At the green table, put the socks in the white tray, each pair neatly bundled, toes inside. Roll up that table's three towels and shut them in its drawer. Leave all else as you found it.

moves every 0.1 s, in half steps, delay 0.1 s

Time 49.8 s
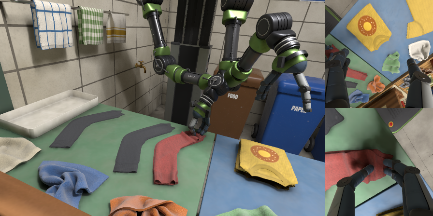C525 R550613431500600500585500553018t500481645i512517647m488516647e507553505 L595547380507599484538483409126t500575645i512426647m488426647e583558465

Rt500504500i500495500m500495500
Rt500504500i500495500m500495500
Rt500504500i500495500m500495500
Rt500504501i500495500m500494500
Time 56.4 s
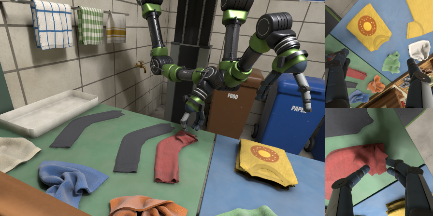C525 R540604425500600500584500554039t500470645i512526647m488527647e504554504 L595547380507599484538483409126t500575645i512426647m488426647e583558465

hold
R502498504
hold
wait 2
R496508502493500508500
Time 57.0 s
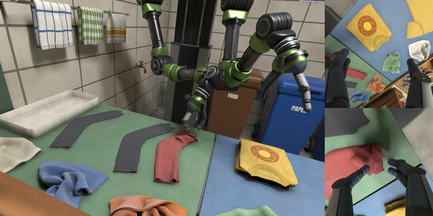C525 R542603426500600500584500554040t500470645i512528647m488528647e504554504 L595547380507599484538483409126t500575645i512426647m488426647e583558465

R496520502489500517500
R496534502488500520500
R498540501489500517500
R498540501
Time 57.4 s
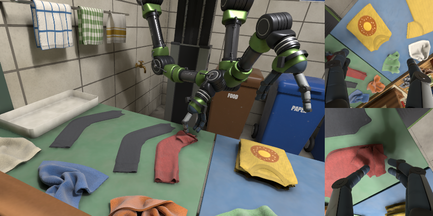C525 R541608426490599494584511553040t500471645i512528647m488528647e505554504 L595547380507599484538483409126t500575645i512426647m488426647e583558465

R496534502
R496522502
R497512504498500501500
R499504503
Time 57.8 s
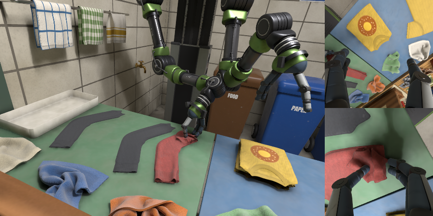C525 R541612425488599493584514553040t500471645i512528646m488528647e506554505 L595547380507599484538483409126t500575645i512426647m488426647e583558465

hold
hold
Rm500499500
Rt500505500i500496500m500495500
R498500501
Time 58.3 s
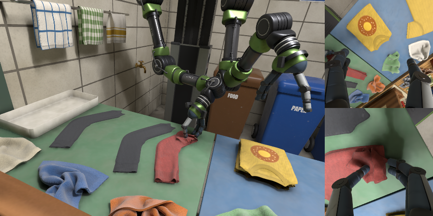C525 R541613425488599492584514553038t500471645i512527646m488527647e506554505 L595547380507599484538483409126t500575645i512426647m488426647e583558465

Ri500496500m500495500
Rt500504500i500496500m500495500
Rt500504500i500496500m500495500
Rt500505500i500496500m500495500
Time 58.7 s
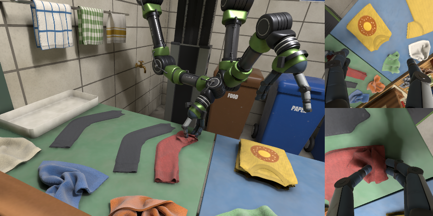C525 R541613425488599492584514553028t500477645i512522646m488521647e506554505 L595547380507599484538483409126t500575645i512426647m488426647e583558465

Rt500505500i500496500m500495500
Rt500505500i500496501m500495500
Rt500505500i500496501m500495500
Rt500505500i500496500m500495500
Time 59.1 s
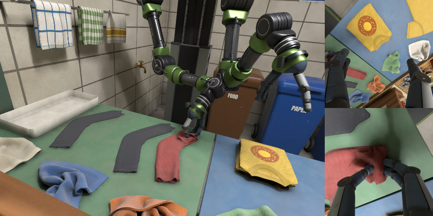C525 R541613425488599492584514553018t500482645i512518647m488515647e506554505 L595547380507599484538483409126t500575645i512426647m488426647e583558465

Rt500505500i500494500m500495500
Rt500505500i500494500m500494500
Rt500505500i500495500m500494500
Rt500506500i500494500m500494500
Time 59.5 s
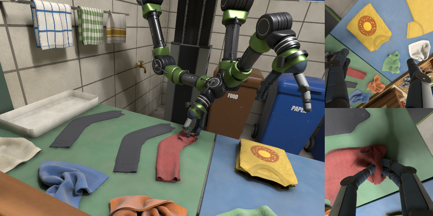C525 R541613425488599492584514553008t500486646i512512647m488510647e506554505 L595547380507599484538483409126t500575645i512426647m488426647e583558465

Rt500506500i500494500m500494500
Rt500507499i500494499m500493499
Rt500502499i500492499m500492499
Ri500492499
R496502502i500492499
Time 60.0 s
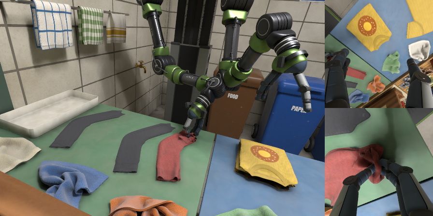C525 R541612425488599492584514553003t500487647i512508648m488505648e506554505 L595547380507599484538483409126t500575645i512426647m488426647e583558465

Rt500505498i500496498m500495498
Rt500510496i500493496m500493496
Rt500514494i500491495m500490495
R496502502t500516494i500489495m500488495
Rm500488495
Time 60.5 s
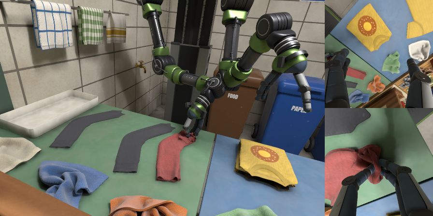C525 R540613425488599492583514553001t500487646i512507648m488505648e506554505 L595547380507599484538483409126t500575645i512426647m488426647e583558465

R496502502t500515494
Rm500488494
hold
R496502500
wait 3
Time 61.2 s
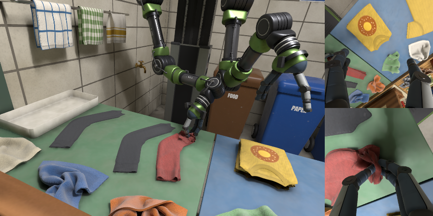C525 R540613425488599492583514553001t500488646i512507648m488505648e506554505 L595547380507599484538483409126t500575645i512426647m488426647e583558465

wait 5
R498500501501500497500
R496496502503500494500
R496486500509500486500
R492476497514500479500
R488470495519500472500
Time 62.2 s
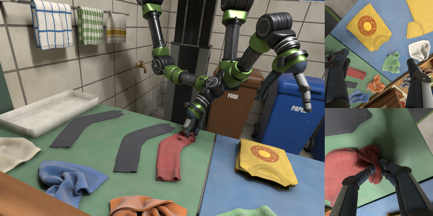C525 R540612425492600495584509553001t500488646i512507648m488505648e504554504 L595547380507599484538483409126t500575645i512426647m488426647e583558465

R483468493521500467500
R479470490522500464500
R476474488523500461500
R472480485525500460500
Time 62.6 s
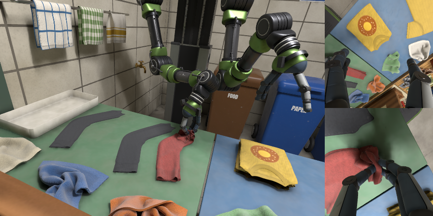C525 R538607424510599507584488553001t500488646i512507648m488505648e500554502 L595547380507599484538483409126t500575645i512426647m488426647e583558465

R468482483525500460500
R468488483525500460500
R468494483523500461500
R468502483523500461500
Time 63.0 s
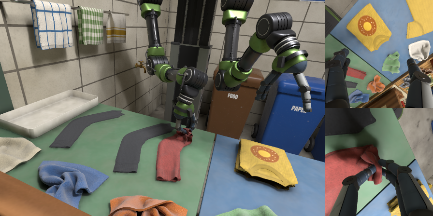C525 R534605421532593520578462550000t500489646i512507648m488505648e495553497 L595547380507599484538483409126t500575645i512426647m488426647e583558465

R468506483524500463500
R469510484522500464500
R472510485520500469500
R479510490515502477500
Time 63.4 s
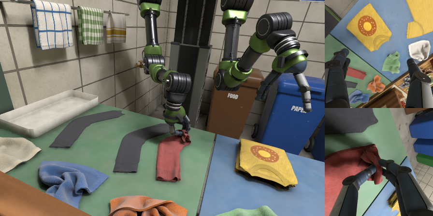C525 R529606418550581532568441543000t500489646i512507648m488505648e491551491 L595547380507599484538483409126t500575645i512426647m488426647e583558465

R486506494508502485500
R493504499
R496502502501500497500
hold
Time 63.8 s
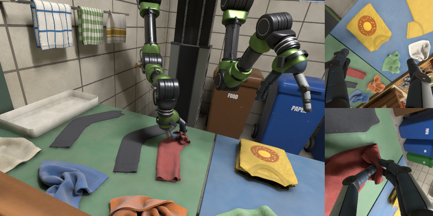C525 R527607417557574535563433540000t500489646i512507648m488505648e489550489 L595547380507599484538483409126t500575645i512426647m488426647e583558465

hold
hold
R498504501
R496508500
R495512498
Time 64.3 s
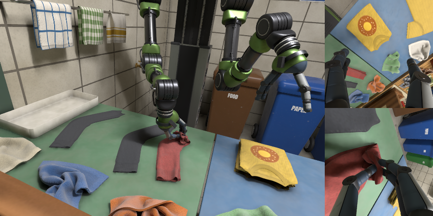C525 R527607417556574536563433540000t500489646i512507648m488505648e489550489 L595547380507599484538483409126t500575645i512426647m488426647e583558465

R493512499
R496510500
hold
hold
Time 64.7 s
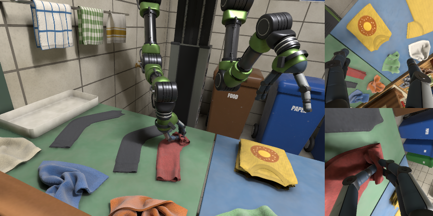C525 R526609416557574536563433540000t500489646i512507648m488505648e489550488 L595547380507599484538483409126t500575645i512426647m488426647e583558465

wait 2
Rt500511495i500490495m500489495
Rt500504498i500498497m500498497
Rt500497499i500505498m500507498
Rt500494500i500508499m500510499
Rt500493500i500508499m500510499
Rt500495501
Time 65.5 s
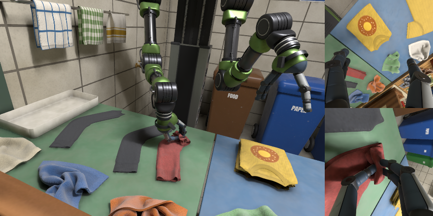C525 R526609416556574536563433540010t500486645i512513646m488512647e489550488 L595547380507599484538483409126t500575645i512426647m488426647e583558465

Rt500498500i500502500m500502500
hold
R496498502
R493498499
R486498494
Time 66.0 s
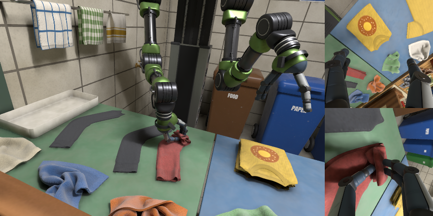C525 R526609416556574536563433540016t500483645i512517646m488516647e489550488 L595547380507599484538483409126t500575645i512426647m488426647e583558465

R477498487
R468498483
R461496477
R459492476
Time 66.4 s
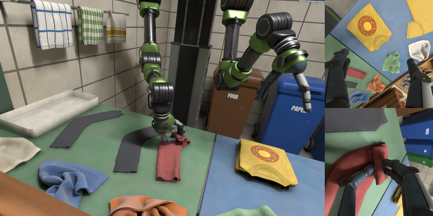C525 R522609414557574536563433540016t500483645i512517646m488516647e488548486 L595547380507599484538483409126t500575645i512426647m488426647e583558465

R462488479
R472480485496500505500
R479472490492500511500
R486462494489500517500
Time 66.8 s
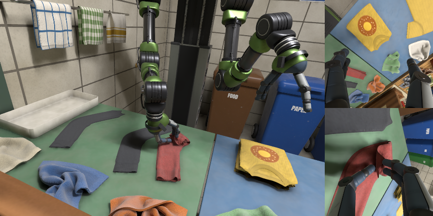C525 R517607410555576534564435541016t500483645i512517646m488516647e486547484 L595547380507599484538483409126t500575645i512426647m488426647e583558465

R490452498485500523500
R494452501486500525500
R496460502488500520500
R499474503491500514500
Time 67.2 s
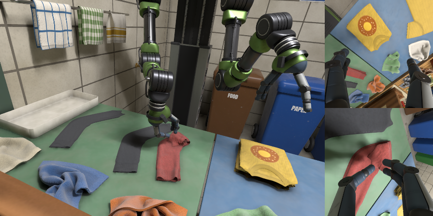C525 R515600409545585528572447545016t500483645i512517646m488516647e488549487 L595547380507599484538483409126t500575645i512426647m488426647e583558465

hold
hold
hold
hold
R502498504499500503500t500497500i500502500m500503500
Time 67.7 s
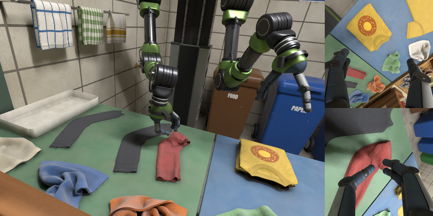C525 R515599409542587526573450546016t500483645i512517646m488516647e489549488 L595547380507599484538483409126t500575645i512426647m488426647e583558465

R507498505497500504500
R517498511494500510500i500502500
R526498520490500516500
R537500528485500523500
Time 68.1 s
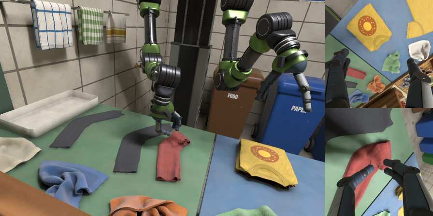C525 R517599410538589524575455548022t500480645i512518646m488519647e490550489 L595547380507599484538483409126t500575645i512426647m488426647e583558465

R544502533482500527500
R547504534480500531500
R546504532478500532500
R542506530479500533500
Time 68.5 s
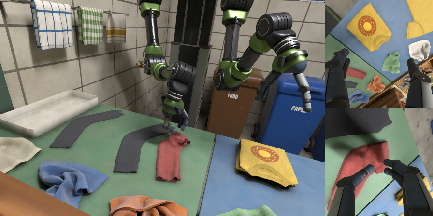C525 R524599415523596514581473551022t500480645i512519646m488519647e495553496 L595547380507599484538483409126t500575645i512426647m488426647e583558465

R539508527477500534500
R538512525476500537500
R535514525475500540500
R532520522475500540500
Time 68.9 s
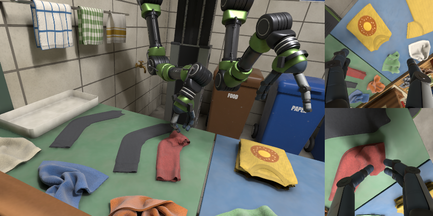C525 R530601419503600502585497553022t500480645i512519646m488519647e500554501 L595547380507599484538483409126t500575645i512426647m488426647e583558465

R526524520477500534500
R519532515483498524500
R510536511489498514500
R503542505495500507500
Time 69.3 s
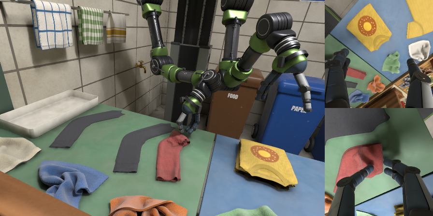C525 R533606421487599492583516553022t500480645i512519646m488519647e503554504 L595547380507599484538483409126t500575645i512426647m488426647e583558465

R501540502
R501532502
R499522503
hold
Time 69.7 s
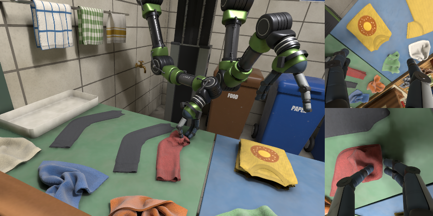C525 R534612421485598491583517552022t500480645i512519646m488519647e504554504 L595547380507599484538483409126t500575645i512426647m488426647e583558465

R499504503
Rt500500501
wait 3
R496502502t500505500i500495500m500495500
R496502500t500506500
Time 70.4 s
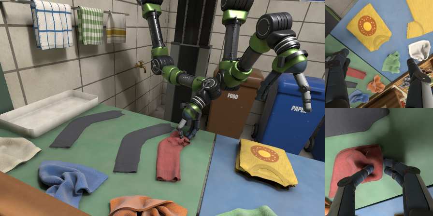C525 R534612421485598490583517552020t500481646i512518646m488518647e504554504 L595547380507599484538483409126t500575645i512426647m488426647e583558465

Rm500495500
R495500498t500505500i500495500m500495500
Rt500505500i500495500m500495500
R493500499t500505500i500495500m500495500
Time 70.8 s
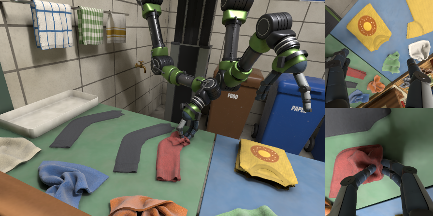C525 R533612420485598490583517552008t500487646i512512647m488512647e504554504 L595547380507599484538483409126t500575645i512426647m488426647e583558465

Rt500506500i500495500m500494500
Rt500506500i500495500m500494500
Rt500506500i500494500m500494500
Rt500502499i500494499m500493499
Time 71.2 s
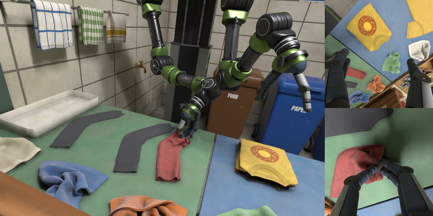C525 R532612420485598490583518553000t500491647i512508648m488507648e503554504 L595547380507599484538483409126t500575645i512426647m488426647e583558465

Ri500493499m500492499
Rt500505498i500497498m500496498
Rt500509497i500495498m500495497
Rt500514495i500492496m500492496
Rt500515494i500490496m500490495
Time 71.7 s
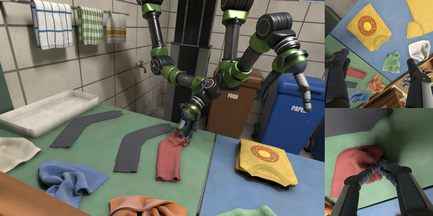C525 R532612420485598490583517553000t500492646i512507647m488506648e503554504 L595547380507599484538483409126t500575645i512426647m488426647e583558465

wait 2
R498500501502500499500t500513494
R496496502504500495500
R493486499509500486500
R490476498513500477500
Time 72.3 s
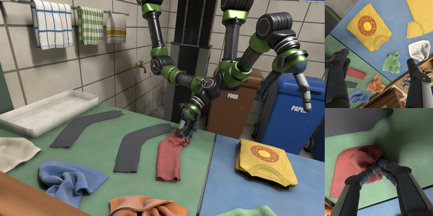C525 R532612420488599492584515553000t500492646i512506647m488506648e503554503 L595547380507599484538483409126t500575645i512426647m488426647e583558465

R487472496518500470500
R485470492522500464500
R479472490525500462500
R475474486525500460500
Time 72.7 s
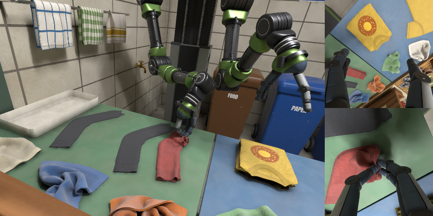C525 R530608419506600504584493553000t500493646i512506647m488506648e499554501 L595547380507599484538483409126t500575645i512426647m488426647e583558465

R472478485525500460500
R470482482525500460500
R468488483525500460500
R468496483525500460500
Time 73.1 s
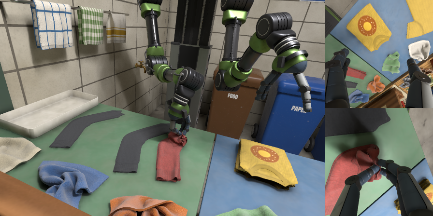C525 R527605416527595518580467550000t500493646i512506647m488506648e495553496 L595547380507599484538483409126t500575645i512426647m488426647e583558465

R469502484524500459500
R469506484525500460500
R472510485523500461500
R475510486519500468500
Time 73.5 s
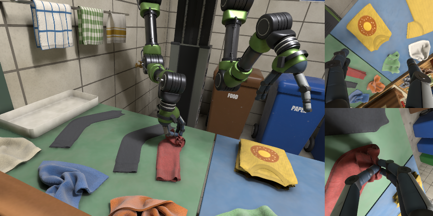C525 R522605414547583530570444544000t500493646i512506647m488506648e490550489 L595547380507599484538483409126t500575645i512426647m488426647e583558465

R480510492514500475500
R487506496510500484500
R493504499
hold
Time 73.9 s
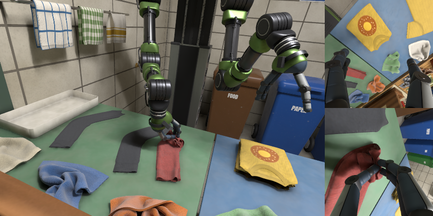C525 R520607413556574536563433540000t500493646i512506647m488507648e487548485 L595547380507599484538483409126t500575645i512426647m488426647e583558465

hold
hold
R492500497501500497500
R483502493503500496500
R473506487503500496500
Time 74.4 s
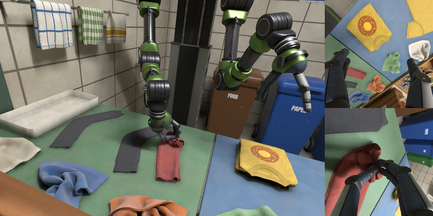C525 R520607412557574536562432540000t500493646i512506647m488507648e487547484 L595547380507599484538483409126t500575645i512426647m488426647e583558465

R470510486503500496500
R472512485
R478512489
R486510494
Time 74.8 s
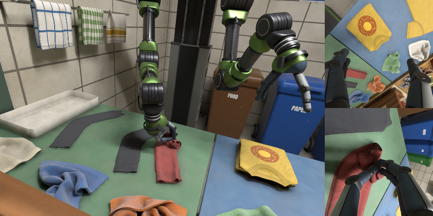C525 R515609409558572537561431539000t500493646i512506647m488507648e485545481 L595547380507599484538483409126t500575645i512426647m488426647e583558465

hold
R496500500
hold
hold
hold
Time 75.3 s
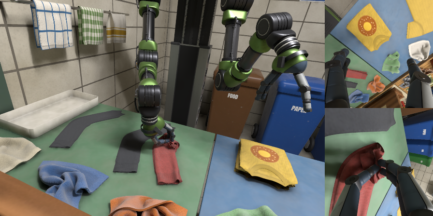C525 R514609409558572537561431539000t500493646i512506647m488507648e485545480 L595547380507599484538483409126t500575645i512426647m488426647e583558465

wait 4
Rt500509495i500494496m500492496
Rt500499498i500502498m500501498
Rt500491500i500509500m500508499
Rt500489500i500510500m500509499
Rt500489501m500509500
Rt500491501i500504500m500504500
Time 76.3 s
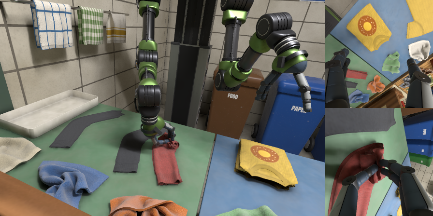C525 R514609409558572537561431539009t500487644i512514646m488513646e485545480 L595547380507599484538483409126t500575645i512426647m488426647e583558465

R499500503
Rt500493501
R496500500t500493502
R492500497
R483496493
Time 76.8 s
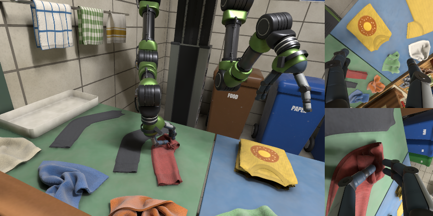C525 R514609408558572537561431539015t500484644i512516646m488516646e485545480 L595547380507599484538483409126t500575645i512426647m488426647e583558465

R477492490497500504500
R476480488494500510500t500494502
R479468490487500518500t500495502
R487458496482500527500t500496502
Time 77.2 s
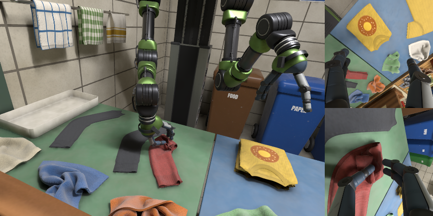C525 R511607406556574536563433540019t500480646i512516646m488516646e484545480 L595547380507599484538483409126t500575645i512426647m488426647e583558465

R496452502480500531500t500499501
R505450506478500536500t500503499
R509452509476500537500t500505499
R510460511479500533500
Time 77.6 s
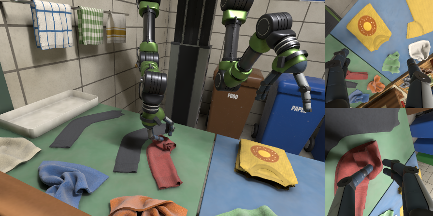C525 R510601406542587527573450547020t500479646i512516646m488516646e488548486 L595547380507599484538483409126t500575645i512426647m488426647e583558465

R509470509483500524500t500503499
R505482506490500516500
R502490504
hold
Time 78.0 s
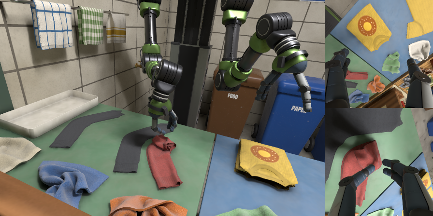C525 R511596407530594519579465550016t500483645i512516646m488516646e490550489 L595547380507599484538483409126t500575645i512426647m488426647e583558465

hold
R499498503
hold
Rt500493500i500507500m500507500
R500498504497496504500t500489500i500511500m500511500
R501500506495492507500t500490500
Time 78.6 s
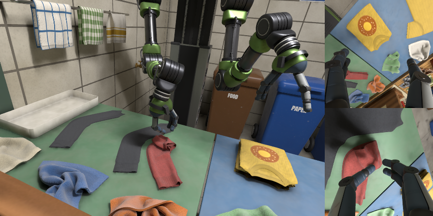C525 R511596407529594518579466550022t500480645i512519647m488519646e490550489 L595547380507599484538483409126t500575645i512426647m488426647e583558465

R503500510488484515500
R505504513484478522500
R506508517478476527500
R507512519475478531500
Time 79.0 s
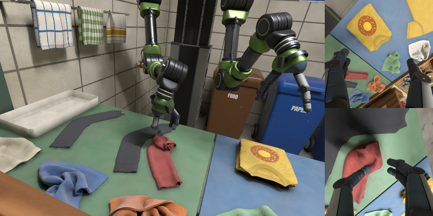C525 R511597408519597515577476559037t500472645i512527647m488527646e492552494 L595547380507599484538483409126t500575645i512426647m488426647e583558465

R507518519474482532500
R507526519472488533500
R508542516469494532500
R510556515472498528500
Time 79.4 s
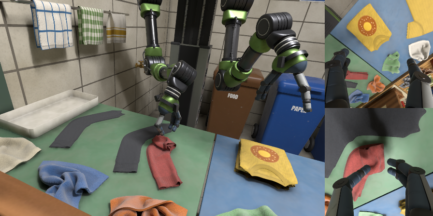C525 R512600410500600501573499568038t500472645i512527647m488527646e493556502 L595547380507599484538483409126t500575645i512426647m488426647e583558465

R507564510481498519500
R504558507
R500546504
R499530503
